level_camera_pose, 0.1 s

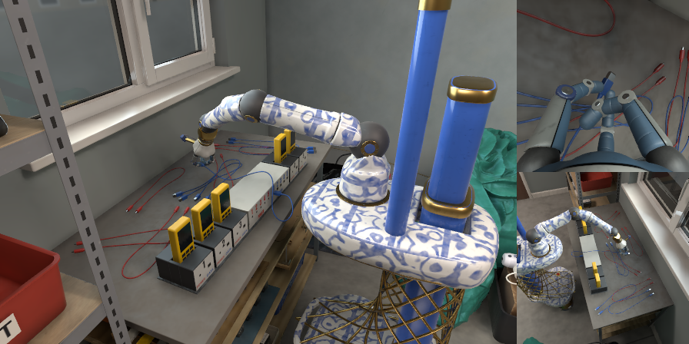R -268 676 1374, -28 86 42, 71 -12 70, 14, tips 0 -7 143, -18 -10 95, -6 17 148. Base. Camera 1501, -2 47 88, 100 4 0
R433669594472586542571488570014t500500500i500500500m500500500 B500500500

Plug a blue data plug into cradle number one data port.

R433667594473586542571488570012t500520486m510474490
